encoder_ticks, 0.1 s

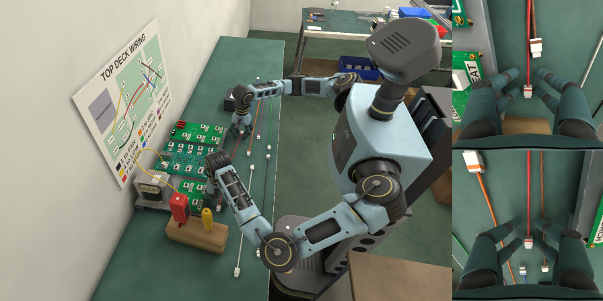R joints 48 48 -51 105 66 -102 51, 465 -234 20, 0 0 -100, 99 -12 0, 19, tips 19 -18 131, 19 17 131, -19 17 131, -19 -17 131. L joints 59 32 -61 94 64 -101 53, 493 137 20, 0 0 -100, -100 -1 0, 26, tips 18 21 131, 19 -21 131, -19 -21 131, -19 21 131. Torso joints 662. Base. Camera 379 620 822, 12 -67 -73, -98 -18 0
2598,2598,1473,3243,2793,892,2633,19,19,-18,131,19,17,131,-19,17,131,-19,-17,131,2715,2413,1350,3114,2777,898,2653,26,18,21,131,19,-21,131,-19,-21,131,-19,21,131,662,0,0,2048

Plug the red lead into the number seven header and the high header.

2592,2599,1470,3241,2788,901,2631,20,19,-18,132,19,18,131,-19,18,131,-19,-18,131,2710,2413,1347,3112,2772,905,2651,26,18,21,131,19,-21,132,-19,-21,131,-19,21,131,662,0,0,2048
